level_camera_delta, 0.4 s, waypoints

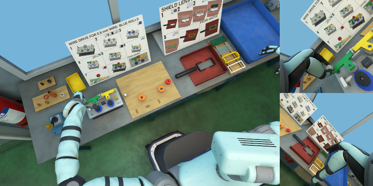R 543 619 333, 0 100 0, -42 0 91, 81, tips 13 -10 103, 18 89 104, 3 89 105. L -294 845 228, 0 100 0, 42 0 -91, 4, tips 13 -27 104, 13 -50 105, 6 -38 53. Base. Camera 966, 0 95 31, 100 0 0

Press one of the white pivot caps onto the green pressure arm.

R500500500 L500511501500500500496t500493498i501507498m500500500 B500500500
